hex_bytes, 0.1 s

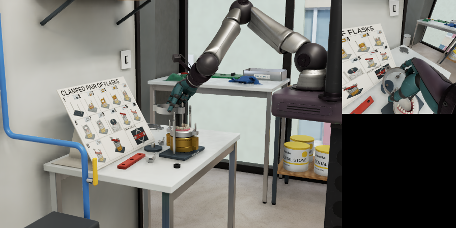R -7 304 1614, -54 84 -3, -8 -1 100, 60, tips 14 -5 125, 15 95 126, 6 45 63, -11 43 56, -22 42 51. Camera 482, 0 20 98, 100 0 0

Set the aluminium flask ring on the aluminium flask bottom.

77A79B7C37F47FB809899800800800800800800800800800800800800800800800
